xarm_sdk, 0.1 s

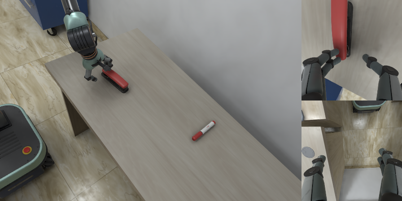R 544 -239 913, 0 0 -100, 0 100 0, 126, tips 0 -75 146, 12 74 147, -12 74 147. L 280 528 797, -4 31 -95, 16 -94 -31, 54, tips 0 35 145, 12 -38 146, -12 -34 146. Camera 803 209 1504, -34 47 -81, 64 75 17
right.set_servo_cartesian([543.8, -239.0, 912.6, 180.0, -0.1, 180.0])
right.set_gripper_position(850)
right.move_thumb(0.0, -74.9, 145.6)
right.move_index(11.5, 73.6, 146.7)
right.move_middle(-11.5, 73.6, 146.7)
left.set_servo_cartesian([279.7, 528.2, 797.2, -161.7, -0.5, 9.6])
left.set_gripper_position(367)
left.move_thumb(0.0, 35.1, 145.0)
left.move_index(11.5, -38.4, 145.8)
left.move_middle(-11.5, -34.4, 146.2)

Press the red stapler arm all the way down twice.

right.set_servo_cartesian([544.9, -236.3, 913.3, 180.0, -0.1, 180.0])
left.set_servo_cartesian([280.8, 531.4, 811.5, -162.9, 0.0, 9.4])
left.set_gripper_position(344)
left.move_thumb(0.0, 35.4, 145.1)
left.move_index(11.5, -30.4, 146.8)
left.move_middle(-11.5, -34.8, 146.1)
